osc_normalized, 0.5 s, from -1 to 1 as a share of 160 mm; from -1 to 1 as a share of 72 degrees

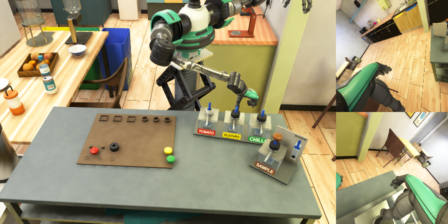R 509 -110 135, 1 3 -100, 26 97 3, 70, tips 20 5 125, 24 90 125, 6 90 125, -10 40 66, -22 39 60. L 380 400 465, 0 0 -100, -100 0 0, 96, tips 15 12 123, 21 -106 124, 4 -106 125, -13 -107 122, -28 -104 102. Base. Camera 1083 -1080 985, -59 49 -64, 65 76 -1

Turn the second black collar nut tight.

[0.005, -0.274, -0.017, 0.000, 0.000, 0.000, -0.52, -0.024, -0.024, -0.001, 0.000, 0.000, 0.000, 0.000, 0.000, 0.000, 0.000, 0.000, 0.000, 0.000, 0.000, 0.000, 0.000, 0.000, 0.000, 0.000, 0.000, 0.000, -1.00, 0.000, 0.000, 0.000, 0.000, 0.000, 0.000, 0.000, 0.000, 0.000, 0.000, 0.000, 0.000, 0.000, 0.000, 0.000, 0.000, 0.000, 0.000]
